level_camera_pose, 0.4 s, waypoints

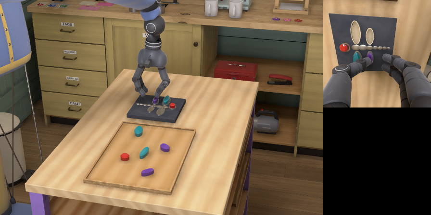R -52 866 1854, -8 100 3, -96 -8 28, 30, tips 0 -28 179, 15 24 178, -15 24 178. Base. Camera 930, 0 45 89, 100 1 0
R487717714492600503404492528030t500500500i500500500m500500500 B500500500

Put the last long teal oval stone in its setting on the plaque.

R487711703491600503404490528029t500501499i500501500m500501500
